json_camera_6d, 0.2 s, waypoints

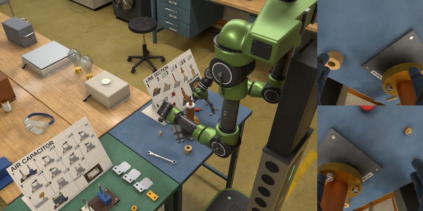R 241 40 1827, 7 91 40, 99 -12 8, 126, tips 0 -82 142, 12 74 146, -12 74 147. L 117 134 1729, 34 71 62, 3 -67 75, 126, tips 0 74 146, 12 -74 147, -12 -74 146. Base. Camera 2200, -4 -75 -66
{"right": {"position": [0.241, 0.040, 1.827], "rotation": [-0.123, -0.387, 0.914, 0.990, -0.117, 0.084], "gripper": 0.126, "thumb": [0.000, -0.082, 0.142], "index": [0.012, 0.074, 0.146], "middle": [-0.012, 0.074, 0.147]}, "left": {"position": [0.117, 0.134, 1.729], "rotation": [-0.939, 0.239, 0.247, 0.027, -0.666, 0.745], "gripper": 0.126, "thumb": [0.000, 0.074, 0.146], "index": [0.012, -0.074, 0.147], "middle": [-0.012, -0.074, 0.146]}, "base": [0.000, 0.000, 0.000]}

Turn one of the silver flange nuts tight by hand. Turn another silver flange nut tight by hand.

{"right": {"position": [0.249, 0.036, 1.833], "rotation": [-0.116, -0.387, 0.915, 0.990, -0.119, 0.076], "gripper": 0.124, "thumb": [0.000, -0.070, 0.147], "index": [0.012, 0.074, 0.146], "middle": [-0.012, 0.074, 0.146]}, "left": {"position": [0.123, 0.129, 1.736], "rotation": [-0.938, 0.234, 0.254, 0.037, -0.663, 0.748], "gripper": 0.126, "thumb": [0.000, 0.075, 0.145], "index": [0.012, -0.073, 0.146], "middle": [-0.012, -0.074, 0.146]}, "base": [0.000, 0.000, 0.000]}
